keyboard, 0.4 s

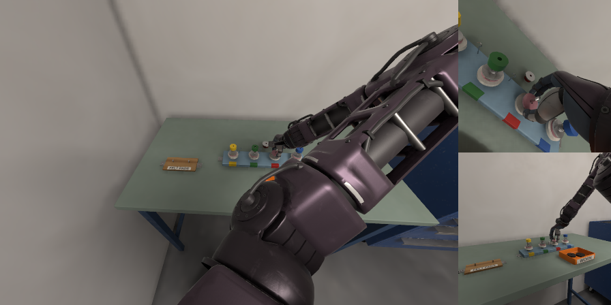R 197 460 443, 0 100 0, 1 0 100, 29, tips 13 18 104, 20 60 105, 6 59 105, -8 34 52, -18 33 46. Base. Head -61 46. Camera 1370, 0 72 69, 100 0 0

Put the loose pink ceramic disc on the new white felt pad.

> f4 x15
